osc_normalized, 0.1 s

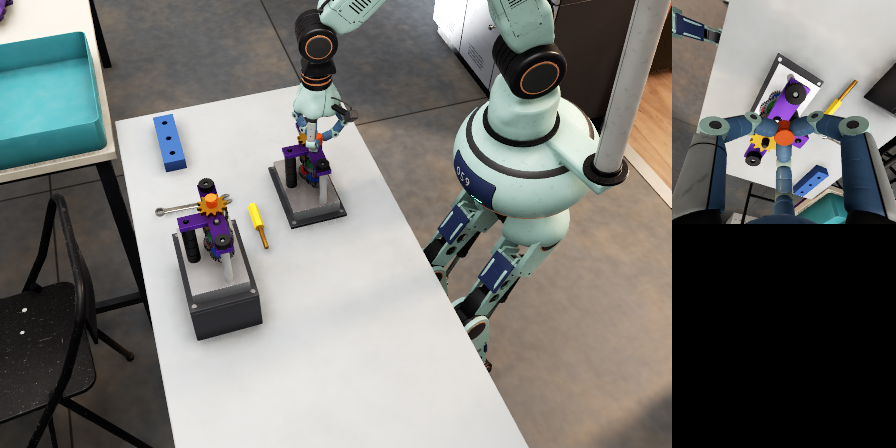R 395 -125 184, 1 1 -100, 98 -19 0, 15, tips 0 -15 132, 14 8 131, -13 7 132. Base. Camera 899 843 1147, -33 -58 -75, -87 49 1

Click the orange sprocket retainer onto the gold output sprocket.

[-0.024, -0.103, -0.009, 0.000, 0.000, 0.000, 0.99, 0.000, 0.000, 0.000, 0.000, 0.000, 0.000, 0.000, 0.000, 0.000, 0.000, 0.000, 0.000]
